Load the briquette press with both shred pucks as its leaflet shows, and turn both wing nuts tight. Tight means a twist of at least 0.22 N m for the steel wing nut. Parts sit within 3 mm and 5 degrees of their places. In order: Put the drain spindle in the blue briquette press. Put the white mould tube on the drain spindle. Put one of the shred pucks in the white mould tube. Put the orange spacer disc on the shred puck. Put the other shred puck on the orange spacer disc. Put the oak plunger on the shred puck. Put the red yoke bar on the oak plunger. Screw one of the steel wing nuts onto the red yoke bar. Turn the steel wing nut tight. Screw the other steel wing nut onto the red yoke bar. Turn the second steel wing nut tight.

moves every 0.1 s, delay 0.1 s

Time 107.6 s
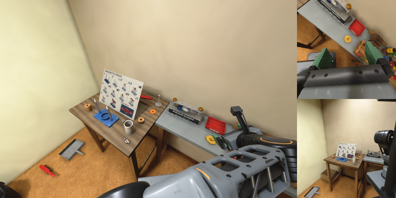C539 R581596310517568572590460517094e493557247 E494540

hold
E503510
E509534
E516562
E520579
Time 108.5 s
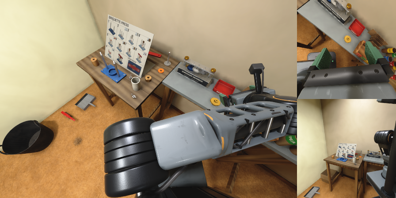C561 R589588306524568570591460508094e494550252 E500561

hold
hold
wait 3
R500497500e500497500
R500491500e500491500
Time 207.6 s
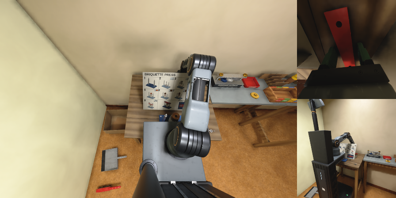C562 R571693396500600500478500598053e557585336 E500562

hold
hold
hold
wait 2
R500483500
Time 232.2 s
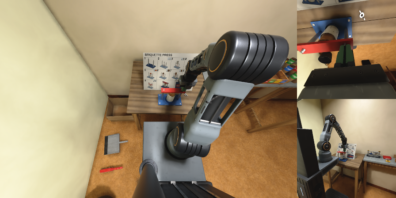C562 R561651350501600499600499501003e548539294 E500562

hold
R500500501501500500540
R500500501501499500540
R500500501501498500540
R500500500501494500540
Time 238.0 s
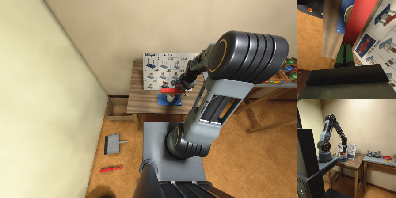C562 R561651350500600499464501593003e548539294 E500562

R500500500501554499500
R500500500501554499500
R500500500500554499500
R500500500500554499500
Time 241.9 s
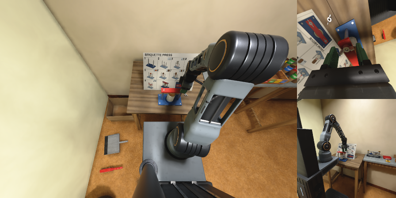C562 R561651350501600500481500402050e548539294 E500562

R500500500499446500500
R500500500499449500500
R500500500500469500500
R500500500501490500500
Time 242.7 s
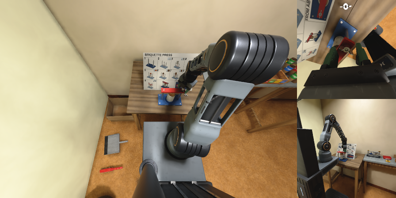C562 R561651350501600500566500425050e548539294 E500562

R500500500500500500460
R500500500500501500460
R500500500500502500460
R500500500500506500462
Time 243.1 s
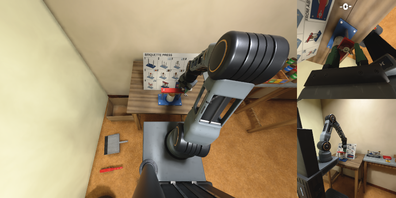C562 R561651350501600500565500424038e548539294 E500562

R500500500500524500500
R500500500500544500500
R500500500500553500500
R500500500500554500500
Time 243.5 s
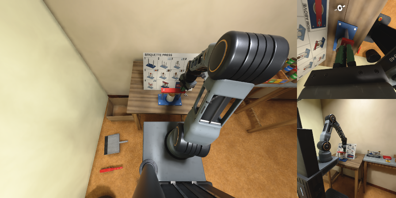C562 R561651350501600500534500406004e548539294 E500562

R500500500501554500500
R500500500501554500500
R500500500500555500500
R500500500500555500500
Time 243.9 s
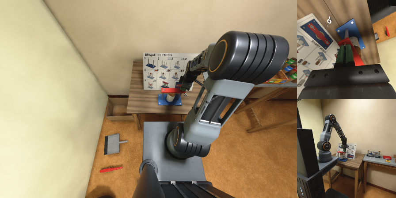C562 R561651350501600500454501411003e548539294 E500562

R500500501501554500500
R500500501501554500500
R500500501501554500500
R500500501501554500500
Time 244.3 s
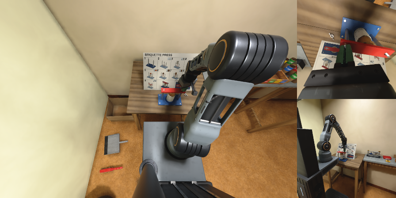C562 R561651350501600499403501475003e548539294 E500562

R500500501502554500500
R500500501502555500500
R501500501502555500500
R501500501502554499500
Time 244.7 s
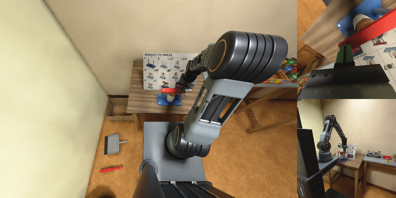C562 R561651350500600499416501555003e548540294 E500562

R501500501501554499500
R501500501501554499500
R501500500501554498500
R501500500501554498500
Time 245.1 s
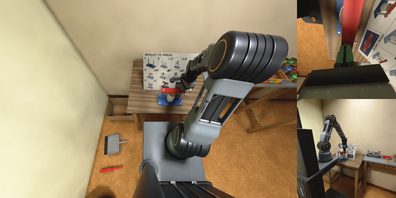C562 R561651350500600499484501599003e549540294 E500562

R501500500501554498500
R501500500500554498500
R501500500500554499500
R501500500500554499500
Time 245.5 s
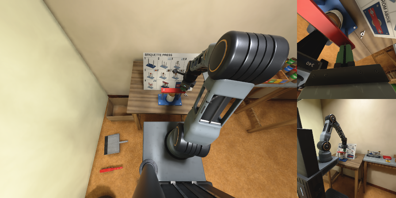C562 R561651350500600501562499578003e548539294 E500562

R501500500500554499500
R501500500500551500500
R500500500500532500500
hold
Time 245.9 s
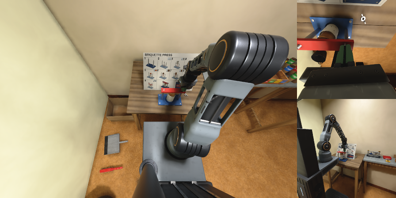C562 R561651350501600501600499509003e548539294 E500562

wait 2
R500500500500500500540
R500500500500500500540
R500500500500499500540
R500500500500494500540
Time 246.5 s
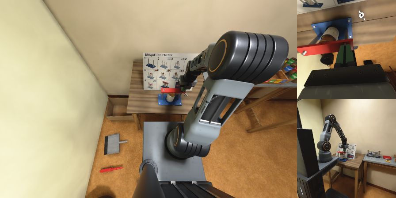C562 R561652350501600501600499500003e548539294 E500562

R500500500499475500540
R500500500499456500536
R500500500500448500500
R501500500500446500500
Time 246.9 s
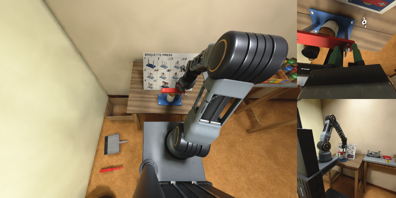C562 R561652350501600500589499545036e548539294 E500562

R501500500500445500500
R500500500499446500500
R500500499499446500500
R500500500500446500500
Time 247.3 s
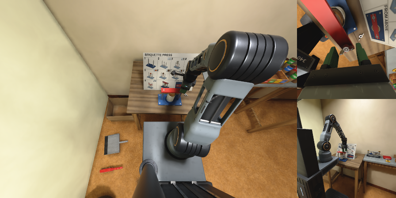C562 R561652350501600500527500596050e548539294 E500562

R500500500500446500500
R500500500500446500500
R500500500500446500500
R500500500499446500500
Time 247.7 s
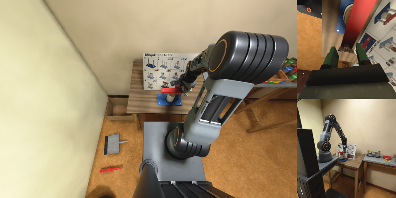C562 R561652350501600501447500585050e548539294 E500562

R500500500499445499500
R500500500500445500500
R500500500500446500500
R500500500499446500500
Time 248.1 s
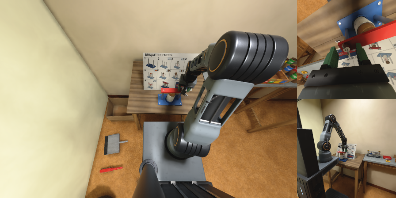C562 R561652350501600500402501517050e548539294 E500562

R500500500499446500500
R500500500500446500500
R500500500500446500500
R500500500500446500500
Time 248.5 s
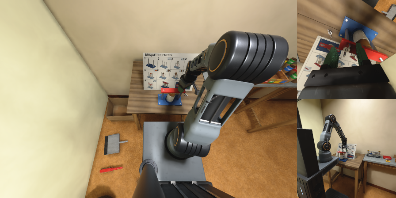C562 R561652350501600500421501439050e548539294 E500562

R500500500500446500500
R500500500500446499500
R500500500499446499500
R500500500499446500500
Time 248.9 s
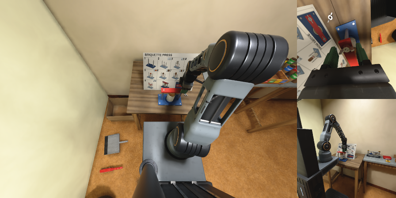C562 R561652350501600501492501400050e548539294 E500562

R500500500500446500500
R501500500500450500500
R500500500500469500500
R500500500500489500500
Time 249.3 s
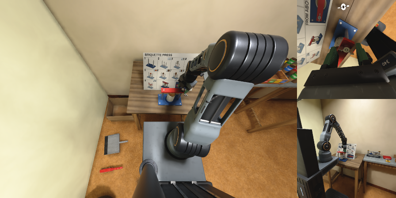C562 R561652350501600500563500422050e548539294 E500562

hold
hold
R500500500500501500460
R500500500500501500460
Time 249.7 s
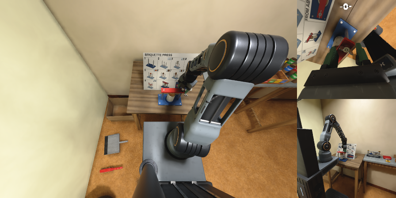C562 R561652350501600500566500425050e548539294 E500562

R500500500500501500460
R500500500500506500500
R500500500500523500500
R500500500500541500460
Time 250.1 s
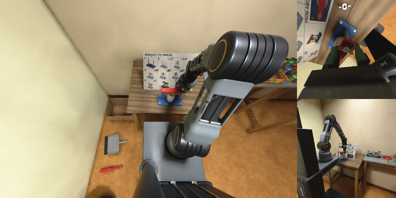C562 R561652350501600500558500419039e548539294 E500562

R500500500500549500490
R500500500500550500490
R500499500501551500484
R500499500501551500500
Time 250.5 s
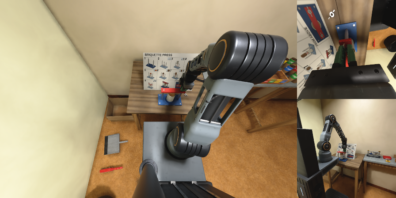C562 R561652350501600500489500401011e548539294 E500562

R500500500500550500500
R500500500500550500500
R500500500501551500500
R500500500501551500500
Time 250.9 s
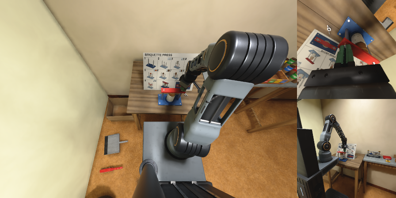C562 R561652350501600500422501437003e548539294 E500562

R500500500501550501500
R500500500501550501500
R500500500501551500500
R500500500501551500500
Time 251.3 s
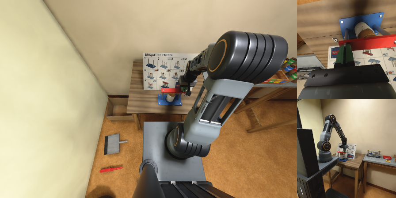C562 R561652350501600499400501509003e548539294 E500562

R500500501501550500500
R500500500502550500500
R501500500502551499500
R501500500501551499500
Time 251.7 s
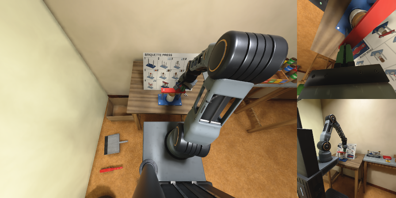C562 R561652350500600500435500576003e548540294 E500562

R501500500501550499500
R501500500501547499500
R501500500501530499500
hold
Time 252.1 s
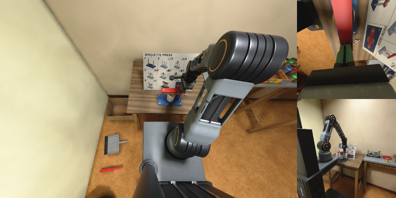C562 R561652350500600500500500600003e549539294 E500562

hold
hold
R501500500500501499519
hold
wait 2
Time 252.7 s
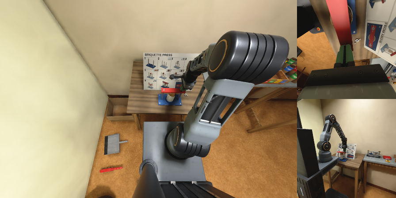C562 R561652350500600501503499600007e548539294 E500562

R500500500500501499500
hold
hold
hold
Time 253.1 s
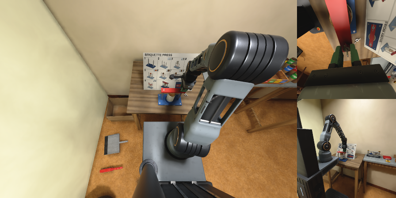C562 R561652350501600501504499600022e548539294 E500562

R500491505499492500500
R500484512499483500500
R500489519500472500500
R500497525500462500500
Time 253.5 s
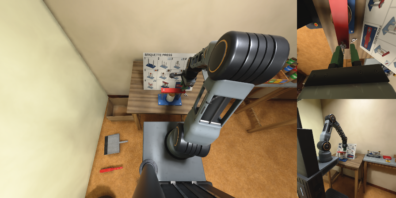C562 R561647354501600500486500599022e548539293 E500562

R500501528500458500500
R500501526500457501500
R503502522500457501500
R507505517500458500500
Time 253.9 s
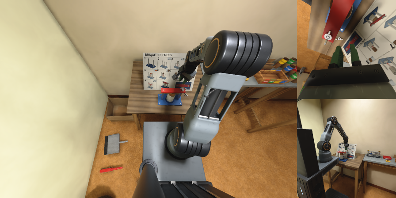C562 R561647365500600500429500571022e549543300 E500562

R512509509500458500500
R516512501500459500500
R520514495500460500500
R522516491500460500500
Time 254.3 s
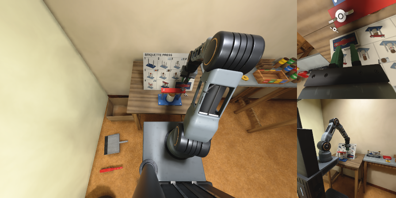C562 R567652368500600500401500515022e551546306 E500562

R523517489500461500500
R522519489500463500500
R518529491500468500500
R513540494500476500500
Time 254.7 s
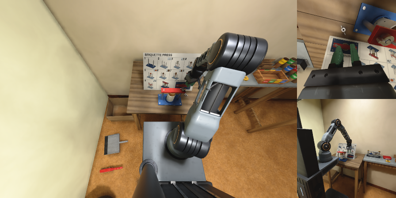C562 R577661364500600500409500459022e557549308 E500562

R508541496500486499500
R503536498500494499500
R501526499
R501517500
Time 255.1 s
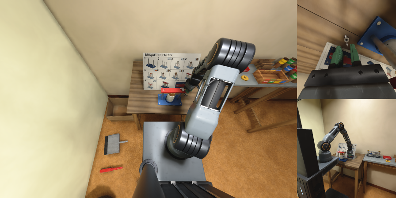C562 R580678362500600499418500442022e562557316 E500562

R500508500
hold
R500500500
R500500500
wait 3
R500512500501501501500
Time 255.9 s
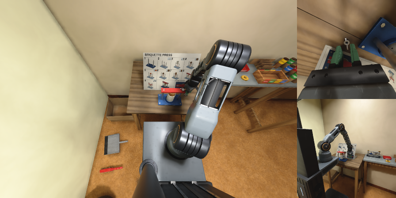C562 R580681362500600499418500443022e563560319 E500562

R499522500501502501500
R500521501
R500515501
R500508500
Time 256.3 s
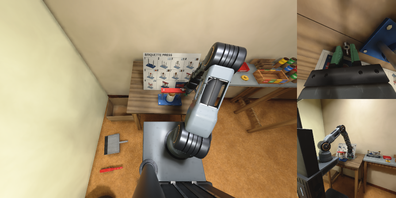C562 R580688362499600500417500444022e564565322 E500562

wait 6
R500500500500500500478
hold
hold
hold
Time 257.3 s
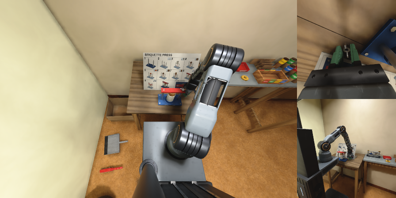C562 R580690362500600500417500444022e565566323 E500562

hold
hold
hold
hold
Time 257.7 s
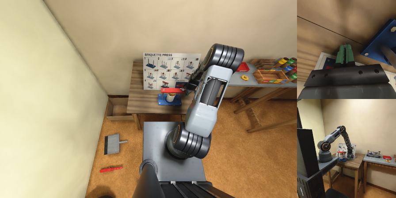C562 R580690362500600500417500444004e565566323 E500562

hold
hold
R498483501500499500500
R494466502500497500500
R487458504500492500500
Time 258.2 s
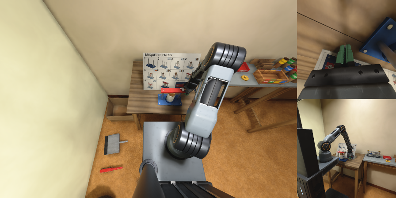C562 R579685363500600500418500443003e564564322 E500562

R481456506500487500500
R478455508500485500500
R477455508499485500500
R477455508499485500500
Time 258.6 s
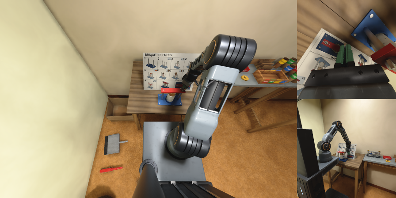C562 R571665365500600500430500428003e556552313 E500562

R477455509500486500500
R477455508500486501500
R477456507500485501500
R476459506500483500500
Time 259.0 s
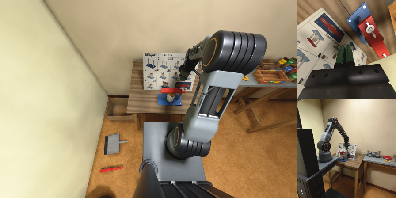C562 R560645369500600500448500415003e549544303 E500562

R475464503500482500500
R475471499500482500500
R476479496499483500500
R477488492499483501500
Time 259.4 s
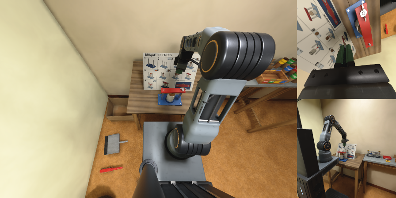C562 R549630369501600500473500404003e544540296 E500562

R477495490500482501500
R478502486500482500500
R479508484500482500500
R479514482500483500500
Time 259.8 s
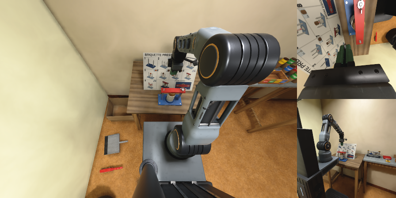C562 R539629364500600500500500400003e541538291 E500562

R479517480500483500500
R479518480500482500500
R480518480500483501500
R483517482500485501500
